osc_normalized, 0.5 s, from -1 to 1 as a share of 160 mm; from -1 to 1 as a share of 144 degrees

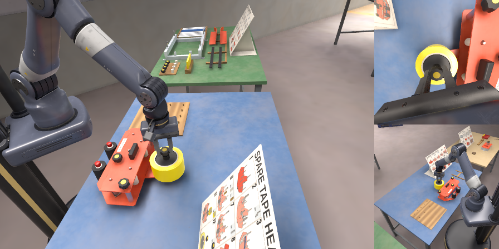R 339 -403 114, 0 0 -100, -91 42 0, 30. Base. Camera 159 -918 625, 38 70 -61, 84 -53 -9

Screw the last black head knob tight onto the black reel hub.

[0.004, 0.001, 0.000, 0.001, 0.003, -0.416, 1.00, 0.000, 0.000, 0.000]
